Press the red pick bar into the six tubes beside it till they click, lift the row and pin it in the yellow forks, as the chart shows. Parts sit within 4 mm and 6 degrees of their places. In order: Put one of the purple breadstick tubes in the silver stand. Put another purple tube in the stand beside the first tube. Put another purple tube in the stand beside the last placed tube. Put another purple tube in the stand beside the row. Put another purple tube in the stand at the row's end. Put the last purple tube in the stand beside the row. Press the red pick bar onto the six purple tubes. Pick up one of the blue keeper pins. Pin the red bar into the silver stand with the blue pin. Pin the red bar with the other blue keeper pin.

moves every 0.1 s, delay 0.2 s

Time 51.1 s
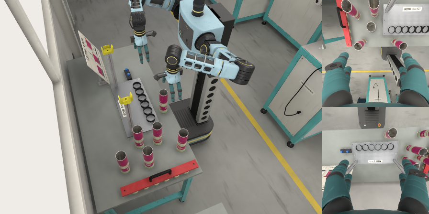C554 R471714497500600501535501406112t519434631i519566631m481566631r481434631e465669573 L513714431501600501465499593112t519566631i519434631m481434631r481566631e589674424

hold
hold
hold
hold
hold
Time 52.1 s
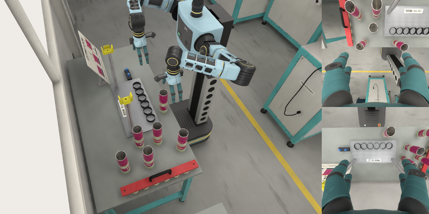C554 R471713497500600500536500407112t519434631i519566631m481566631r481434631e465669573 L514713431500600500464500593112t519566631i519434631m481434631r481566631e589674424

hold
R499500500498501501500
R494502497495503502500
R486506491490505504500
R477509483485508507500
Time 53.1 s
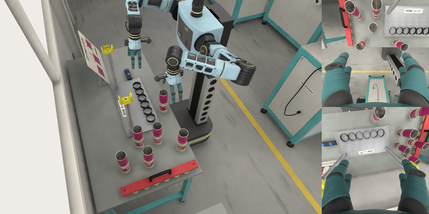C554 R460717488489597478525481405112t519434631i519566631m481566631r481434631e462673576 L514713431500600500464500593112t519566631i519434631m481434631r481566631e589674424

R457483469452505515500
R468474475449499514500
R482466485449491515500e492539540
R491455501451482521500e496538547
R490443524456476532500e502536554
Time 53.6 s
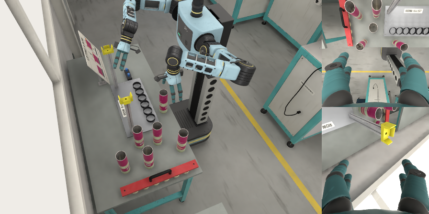C554 R441713472468562429523432430112t519434631i519566631m481566631r481434631e457686588 L514713431500600500464500593112t519566631i519434631m481434631r481566631e589674424

R489439548462475545500e508533563
R494443569467476555500
R507458583473478562500
R525472590481477565500e526518563
R543483593491473564500e530505560
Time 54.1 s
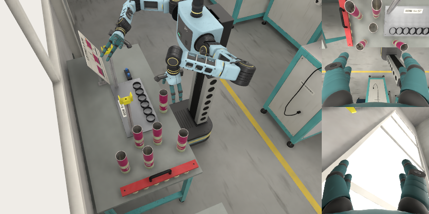C554 R436688481484495401571430492112t519434631i519566631m481566631r481434631e458699611 L514713431500600500464500593112t519566631i519434631m481434631r481566631e589674423

R554499593505470561500e533492556
R553524594522470557500e536486551
R540548596537475551500e539483547
R521563602549483544500e540482540
R502566609556491536500e540484536
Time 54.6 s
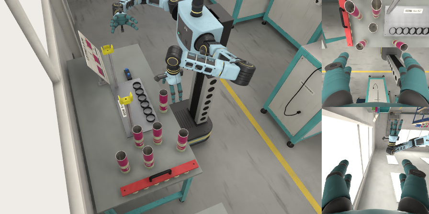C554 R452683520533493406594512532112t519434631i519566631m481566631r481434631e471701638 L514713431500600500464500593112t519566631i519434631m481434631r481566631e589674423

R490559616559500529500e539486530
R484546619559508523500
R485531618556514518500
R489517611551518514500
R495505599545519510500
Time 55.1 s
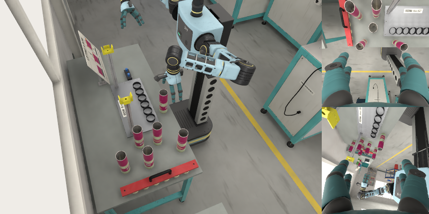C554 R454710567526573437579521558112t519434631i519566631m481566631r481434631e489694654 L514713432500600500464500593112t519566631i519434631m481434631r481566631e588674423

R500497584538518508500
R503493566530516505500
R505493548522512504500
R504495529513508502500
R503498514507504501500
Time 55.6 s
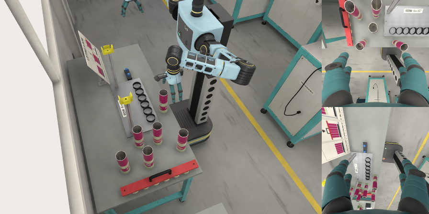C554 R450714608502599488591503542112t519434631i519566631m481566631r481434631e502692660 L514713432500600500464500593112t519566631i519434631m481434631r481566631e588674423

hold
hold
hold
hold
hold
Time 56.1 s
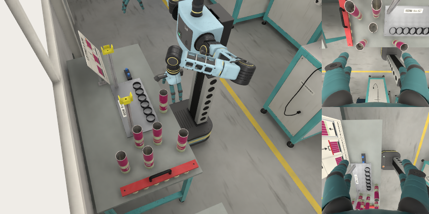C554 R451713616500600500593500536112t519434631i519566631m481566631r481434631e503691660 L514713432500600500464500593112t519566631i519434631m481434631r481566631e588674423

R502499500
R503499500
hold
R502499501
hold
hold
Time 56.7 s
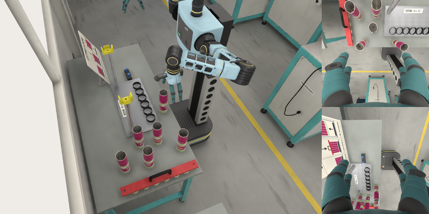C554 R452713616500600500593500536112t519434631i519566631m481566631r481434631e504691660 L514713432500600500464500593112t519566631i519434631m481434631r481566631e588674423

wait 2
L502500501501497501500
L502501502503493502500
L501503504505489503500
L500504506507484504500
L499506509510481504500
L496506513512477504500e502523495
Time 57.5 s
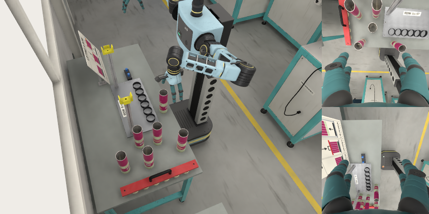C554 R451713616500600500593500536112t519434631i519566631m481566631r481434631e504691660 L514714432497600504456495590112t519566631i519434631m481434631r481566631e590678423

L493506519514476503500e498528493
L489505525516474502500e492529492
L486504531517475500500e486530490
L483501538518475498500e479529491
L481498544517477496500
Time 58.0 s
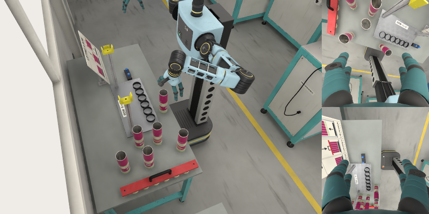C554 R451713616500600500593500536112t519434631i519566631m481566631r481434631e504691660 L510716440488597521429477567112t519566631i519434631m481434631r481566631e588689420

L480495549515478493500
L482492552512480491500e451524493
L485490554508480489500e457497495
Re500501499 L489489553503481487500e467468498
L495490550499480486500e466463501
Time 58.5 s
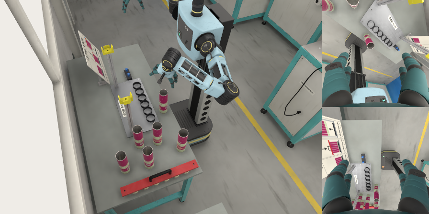C554 R451713616500600500593500536112t519434631i519566631m481566631r481434631e504691660 L503715457486592536411472537112t519566631i519434631m481434631r481566631e574701417

L499492544495480486500e465463504
L502495537491479487500e468464506
L504498529488478489500e472461510
L506500521486477491500e479459512
L507501515486477493500e485461513
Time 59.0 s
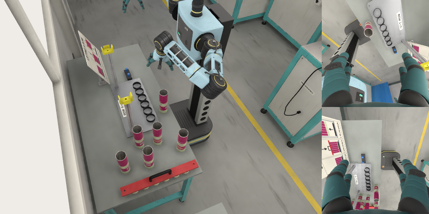C554 R452713616500600500593500536112t519434631i519566631m481566631r481434631e504691660 L499712478495595531401492509112t519566631i519434631m481434631r481566631e558688417

L507501509486479495500e490463514
L506501504487481496500e494467513
L505501500488483498500e496473512
L504500499491486499500e498479510
L503500498494491500500e499486507
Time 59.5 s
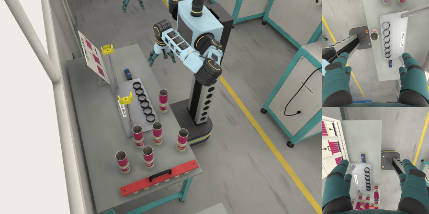C554 R451713616500600500593500536112t519434631i519566631m481566631r481434631e504691660 L501713484499600509403501477112t519566631i519434631m481434631r481566631e551671422

L502500499497495500500
L502500499
hold
hold
hold
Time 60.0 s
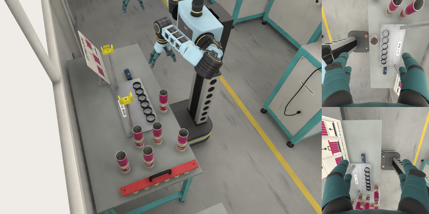C554 R451713616500600500593500536112t519434631i519566631m481566631r481434631e504691660 L502713484500600500407500464112t519566631i519434631m481434631r481566631e551665425

hold
L502500499
L503499499
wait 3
R501509499t500507500i500493500m500493500r500507500 L502511500t500493500i500507500m500507500r500493500
R501520499t500512500i500488500m500488500r500512500 L502523500t500488500i500512500m500512500r500488500
R501535499t500512500i500488500m500488500r500512500 L503539500t500488500i500512500m500512500r500488500
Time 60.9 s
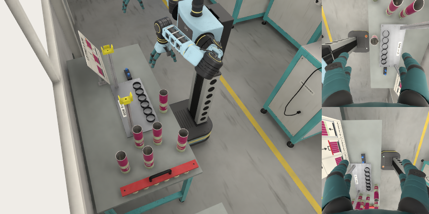C554 R451713616500600500593500536112t519434631i519566631m481566631r481434631e504691661 L503713484500600500407500464112t519566631i519434631m481434631r481566631e551666425

R502545499t500511500i500489500m500489500r500511500 L504550500t500489500i500511500m500511500r500489500
R502554499t500511500i500489500m500489500r500511500 L504559501500500500500t500489500i500511500m500511500r500489500e493517495
R502557500t500511500i500489500m500489500r500511500 L504562501t500489500i500511500m500511500r500489500
R502556500t500511500i500489500m500489500r500511500 L504564501t500489500i500511500m500511500r500489500
R502552500t500500499i500499500m500499500r500501500 L504564501t500498500i500503500m500503500r500497500
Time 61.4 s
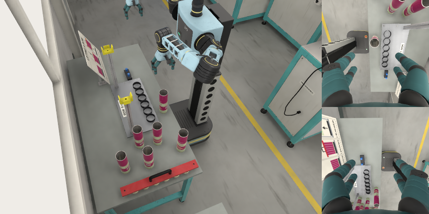C554 R451728616501600500593499536084t519451631i519551631m481551631r481449631e509691662 L503729484500600500407500464084t519549631i519449631m481449631r481551631e549671423

R502541499t500507499i500489499m500489499r500512499 L505564501t500489499i500517499m500517499r500483499
R502529499t500503500i500496500m500496500r500504500 L505564500t500499500i500501500m500501500r500499500e483522501
R502515500 L505560501t500489498i500516498m500516498r500484498
R501506500t500508500i500489499m500489499r500510499 L504554500t500502500i500498500m500498500r500502500
Rt500501500i500499500m500499500r500500499 L503543500
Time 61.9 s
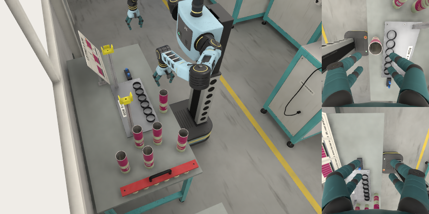C554 R451748616501600500593499536061t519461631i519539631m481539631r481462631e512690662 L504757484501600500407501464056t519536631i519464631m481464631r481536631e543681422

Rt500499500i500501500m500501500r500499500 L502531500i500494500m500494500
L501518500
Lr500502500
L501502499
hold
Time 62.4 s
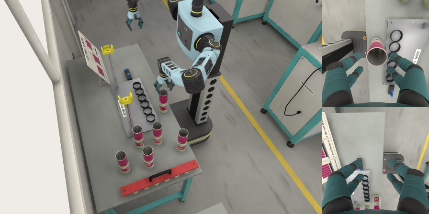C554 R451750616500600500593500536058t519463631i519537631m481537631r481463631e512690662 L505775485501600500407501464059t519538631i519463631m481463631r481537631e537688423

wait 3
R501500499
hold
R501499499
hold
hold
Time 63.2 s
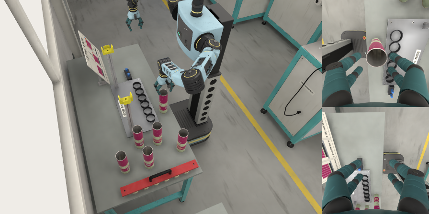C554 R451750616500600500593500536059t519462631i519538631m481538631r481462631e512690662 L505775485500600500407500464060t519538631i519462631m481462631r481538631e537688423

L500506498
L500514497t500499500i500501500m500501500r500499500
L500523497t500496500i500507500m500507500r500494500
L501527499i500503500m500503500r500497500
L501526499t500494499i500509499m500509499r500491499
L501523500t500499500i500501500m500501500r500499500e497519500
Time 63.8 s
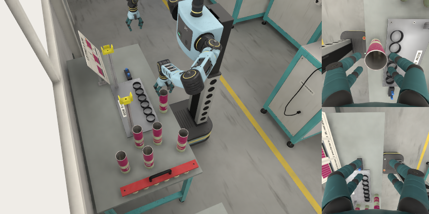C554 R451750616500600500593500536059t519462631i519538631m481538631r481462631e512690662 L505779484500600500407500464058t519537631i519463631m481463631r481537631e536690423

Re498498499 L501516500t500496500i500506500m500506500r500494500
L502511500t500500501i500498500m500498500r500501500
Li500498500m500498500
hold
L501500499t500501500
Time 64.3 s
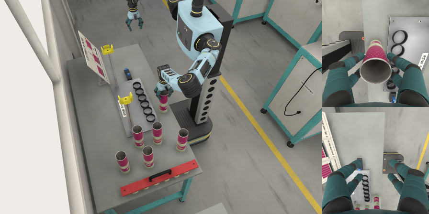C554 R451750616500600500593500536059t519462631i519538631m481538631r481462631e512690662 L505788484500600500407500464046t519532631i519469631m481469631r481531631e534696424

Lt500495499i500505500m500505500r500495500
Li500505500m500505500r500495500
Lt500495500r500495500
Lt500501500i500505500m500499500r500499500
Lt500492498i500513497m500514497r500486497
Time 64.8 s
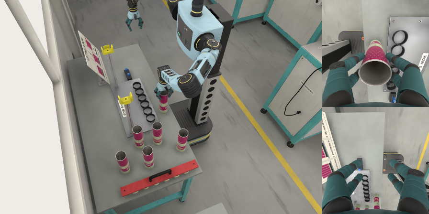C554 R451750616500600500593500536059t519462631i519538631m481538631r481462631e512689662 L505789484500600500407500464043t519530631i519470631m481469631r481530631e534697424

Lt500482495i500527492m500528492r500472491
L501498500t500475492i500535486m500536486r500463485
L501490500t500479493i500532487m500532487r500466486
L501479501t500482495i500528490m500528490r500471489
L497467504t499485496i500525492m500525492r500474491
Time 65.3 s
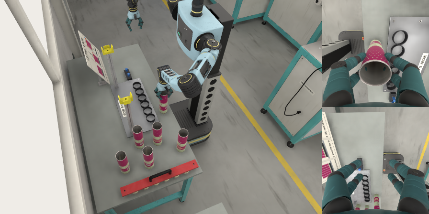C554 R451750616500600500593500536059t519462631i519538631m481538631r481462631e512689662 L505789484500600500407500464037t519526630i519473631m481473631r481527631e534697424

L492462510t499487497i500522493m500522493r500477492
L482467520t499488497i500521494m500521494r500479493
L473477531t500489497i500519494m500519494r500480493
L464488540m500519495r500481494
L460495545t500490498i500518495m500518495
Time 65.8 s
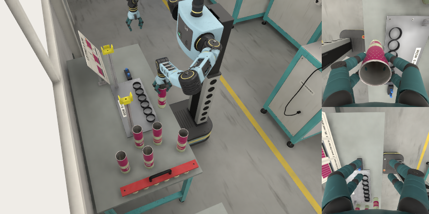C554 R451750615500600500593500536059t519462631i519538631m481538631r481462631e512689662 L501776488500600500407500464038t519527630i519473631m481472631r481527631e534691424

R501500500 L458498547e454502543
L459499548r500481495
L459498548
L459498548
L458499547
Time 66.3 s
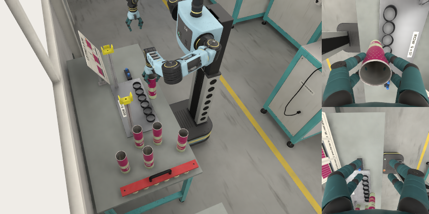C554 R451750616500600500593500536059t519462631i519538631m481538631r481462631e512690662 L483774507501600499407501464038t519527630i519473631m481472631r481528631e514691440

L458499547
L458499547
L459500545
L464501540
L470503533
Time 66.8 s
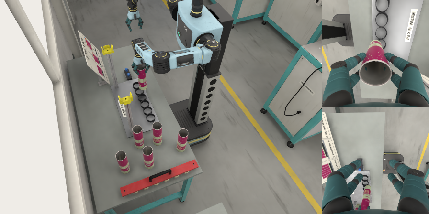C554 R451750616500600500593500536059t519462631i519538631m481538631r481462631e512690662 L464773527502600499407501464038t519527630i519473631m481472631r481528631e502696462

L481508522
L489512512
L496511504
hold
hold
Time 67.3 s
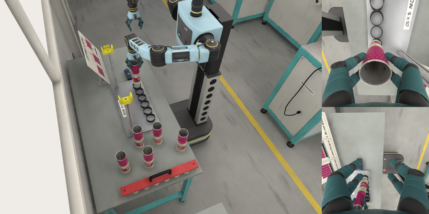C554 R451750616500600500593500536059t519462631i519538631m481538631r481462631e512690662 L454776539501600500407501464038t519527630i519473631m481472631r481528631e498701479

hold
hold
L500505499
L499511498
L500517499i501517495m501517495r501481494
L500519499
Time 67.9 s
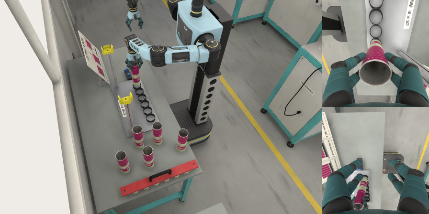C554 R451750616500600500593500536059t519462631i519538631m481538631r481462631e512690662 L453778539500600500407500464038t519527630i519473631m481472631r481528631e498702480

L501517500
L501514499t499492498i501513497m501513497r501486496
L502510499t500497499i500504499m500504499r500495499
L502504499t500501500i500499500m500499500r500501500
L502492499t500503500i500497500m500497500r500503500
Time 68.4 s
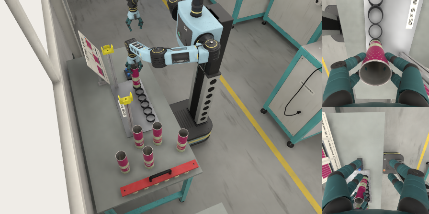C554 R451750616500600500593500536059t519462631i519538631m481538631r481462631e512690662 L453785539500600500407500464038t519527630i519473631m481472631r481528631e499706482

L501478499t500505500i500495500m500496500r500505500
L502464496t500510500i500490500m500490500r500510500
L504457492t500510500
L509463479t500506500i500494500m500494500r500506500
L514475465i500498500m500498500r500502500
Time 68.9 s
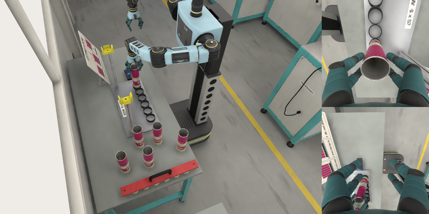C554 R451750616500600500593500536059t519462631i519538631m481538631r481462631e512690662 L453780539500600500407500464049t519533630i519467631m481467631r481533631e498703480

L518487450
L521495440
L523498435
L524500435
L525500435e530491447
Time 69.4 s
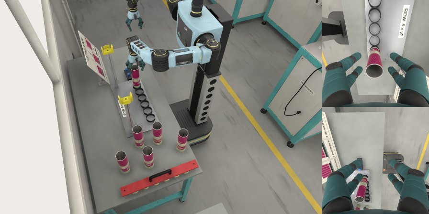C554 R451750616500600500593500536059t519462631i519538631m481538631r481462631e512690662 L458770524499600500407499464061t519539630i519462631m481462631r481538631e501695463

L525500435e533491451
L524500435
L524500434
L524500434
L525501434
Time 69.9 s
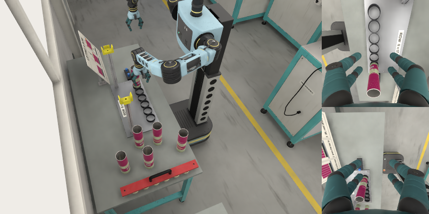C554 R451750616500600500593500536059t519462631i519538631m481538631r481462631e512689662 L468770496499600500407499464061t519539630i519462631m481462631r481538631e515692440

L524501434
L524501434
L525500434e552499475
L525500434e551501480
L524500434e550501484
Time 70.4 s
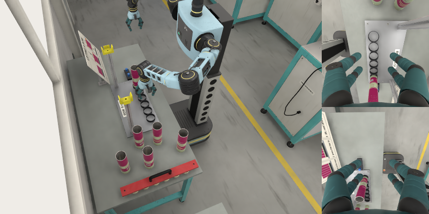C554 R451750616500600500593500536059t519462631i519538631m481538631r481462631e512689662 L478770469499600501407500464061t519539630i519462631m481462631r481538631e536692423

L524501435e547505488
L524501435e544503492
L524501436
L521502442
L518505451
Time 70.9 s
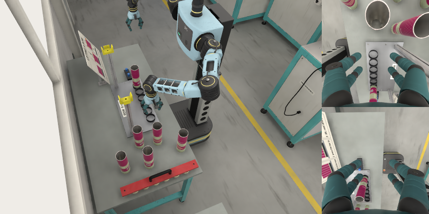C554 R451750615500600500593500536059t519462631i519538631m481538631r481462631e512690662 L489770439500600501407500464061t519539630i519462631m481462631r481538631e561693416

L513512467
L508516481
L504513492
hold
hold
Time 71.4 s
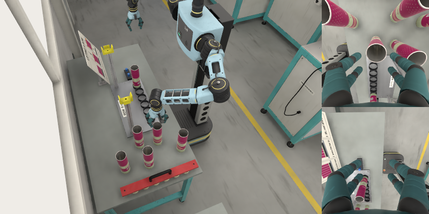C554 R451750615500600500593500536059t519462631i519538631m481538631r481462631e512690662 L495773423500600501407500464061t519539630i519462631m481462631r481538631e567695416

hold
hold
hold
L500499501
hold
hold
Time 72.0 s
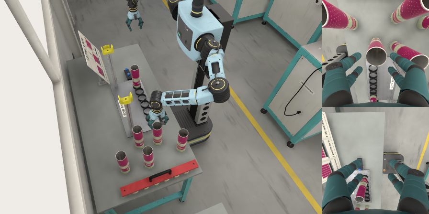C554 R451750615500600500593500536059t519462631i519538631m481538631r481462631e512690662 L495775422500600500407500464061t519539630i519462631m481462631r481538631e567695416

hold
L501502498
L502506496
L502511496
L502515497500500501500t499499500i500501500m500501500r500499500
L501520499t499495501i500507500m500507500r500493500
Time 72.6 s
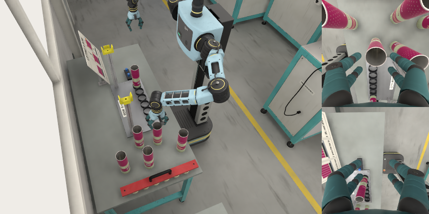C554 R451750615500600500593500536059t519462631i519538631m481538631r481462631e512690662 L495776421500600500407500464061t519539630i519462631m481462631r481538631e567695416

L501524500i500504500m500504500r500496500
L501524501t500493500i500510499m500510499r500491499
L501521500t500498500i500501500m500501500r500499500
L501515501
L501509500
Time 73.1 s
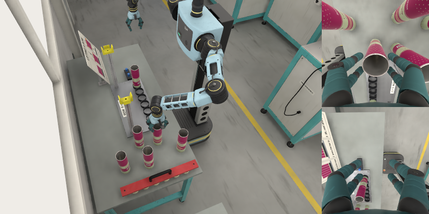C554 R451750615500600500593500536059t519462631i519538631m481538631r481462631e512690662 L495785421500600500407500464051t518534631i519467631m481466631r481534631e564697416

hold
L501502500
hold
Lt500495500i500505500m500505500r500495500
hold
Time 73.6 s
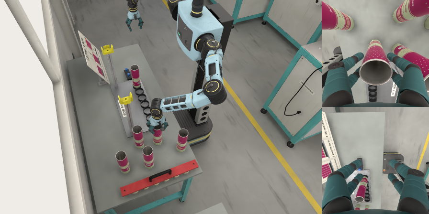C554 R451750615500600500593500536059t519462631i519538631m481538631r481462631e512690662 L495789421499600500407500464050t518533631i519467631m481467631r481533631e563698416

Lt500495500r500495500
Lt501500500i500499500m500505500r500495500
Lt500495499i500508499m500507499r500492499
Lt500485496i500523494m500522494r500478494
Lt500476492i500536487m500534487r500467487
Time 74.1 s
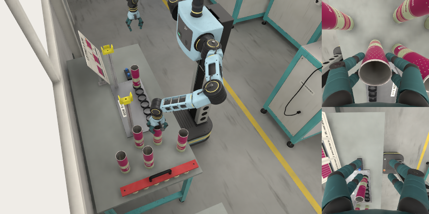C554 R451750615500600500593500536059t519462631i519538631m481538631r481462631e512690662 L495789421499600500407499464044t518530631i519469631m481470631r481530631e563698416

Li500535486r500467486
L501497500t500481494i500531489m500529489r500471489
L501489500t499486497i500523493m500522493r500479493
L501478501t499488497i500521494m500520494r500481494
L499467506i500519494m500519494r500482494
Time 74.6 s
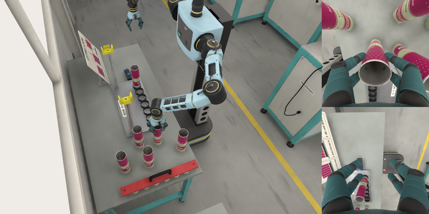C554 R451750615500600500593500536059t519462631i519538631m481538631r481462631e512690662 L495789421499600500407499464038t519527630i519472631m481473631r481526631e563698416

L497461514i500520494e505490500
L492467528t500487496i500522493m500521493r500480493e494490501
L487477541e483491501
L483489552e472494502
L481495558e465494504
